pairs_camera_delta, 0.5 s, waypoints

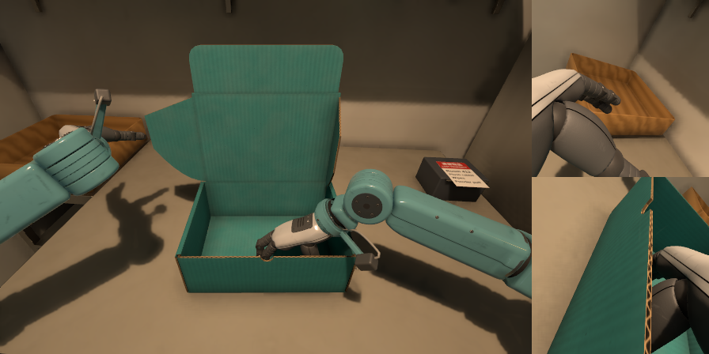R 46 179 501, -3 80 60, -98 -14 15, 94, tips 15 -8 124, 21 101 125, 4 100 126. L -318 -88 522, 14 -23 96, 99 8 -12, 96, tips 15 12 123, 22 -106 124, 4 -107 125. Base. Head 0 36. Camera 452, 0 -81 -58

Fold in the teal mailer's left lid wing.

R: position x=+2 y=+14 z=+9 rotation rx=-1.3 ry=+1.1 rz=-1.1 grip=-2 thumb thumb_x=+2 thumb_y=+4 thumb_z=+1 index index_x=+0 index_y=+0 index_z=+0 middle middle_x=-2 middle_y=+7 middle_z=+1 | L: position x=+18 y=+8 z=-8 rotation rx=-0.1 ry=+0.0 rz=+0.0 thumb thumb_x=+0 thumb_y=+0 thumb_z=+0 index index_x=+0 index_y=+1 index_z=+0 middle middle_x=+0 middle_y=+0 middle_z=+0 | base forward=+0 left=+0 turn_left=+0.0 | head pan=+0.0 tilt=+0.1
